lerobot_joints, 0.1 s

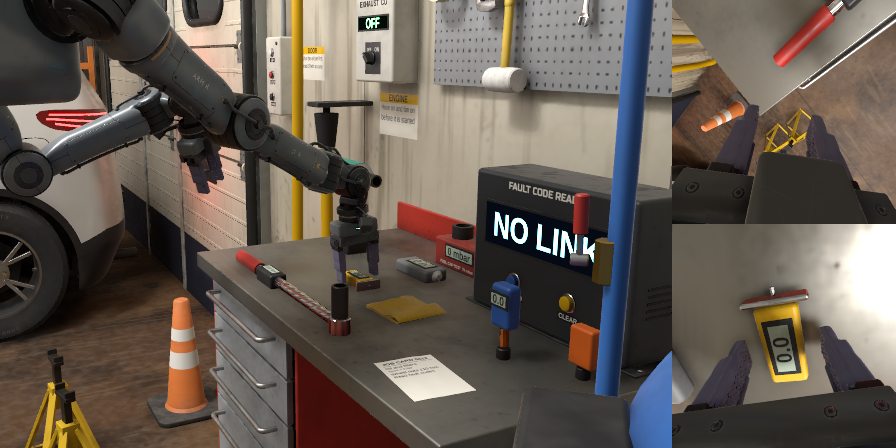R joints 50 -2 4 21 16 -66 -79, 661 -264 27, 7 -5 -100, -88 46 -9, 70. L joints 21 -1 -24 99 -24 -101 -33, 545 67 216, 37 6 -93, -92 -16 -37, 50. Torso joints 618. Base. Camera -639 -1143 493, 79 57 -22, 59 -81 0
{"right_j1.pos": 49.5, "right_j2.pos": -1.9, "right_j3.pos": 3.8, "right_j4.pos": 21.3, "right_j5.pos": 16.2, "right_j6.pos": -65.6, "right_j7.pos": -78.9, "right_grip.pos": 74, "left_j1.pos": 20.7, "left_j2.pos": -1.3, "left_j3.pos": -23.5, "left_j4.pos": 98.8, "left_j5.pos": -24.5, "left_j6.pos": -100.9, "left_j7.pos": -33.1, "left_grip.pos": 54, "t1.pos": 617.5, "forward.pos": 0.0, "left.pos": 0.0, "turn_left.pos": 0.0}

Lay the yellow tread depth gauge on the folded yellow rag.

{"right_j1.pos": 53.5, "right_j2.pos": -0.7, "right_j3.pos": 3.3, "right_j4.pos": 11.9, "right_j5.pos": 10.5, "right_j6.pos": -60.5, "right_j7.pos": -73.8, "right_grip.pos": 74, "left_j1.pos": 20.7, "left_j2.pos": -1.3, "left_j3.pos": -23.5, "left_j4.pos": 98.8, "left_j5.pos": -24.5, "left_j6.pos": -100.9, "left_j7.pos": -33.1, "left_grip.pos": 54, "t1.pos": 617.5, "forward.pos": 0.0, "left.pos": 0.0, "turn_left.pos": 0.0}
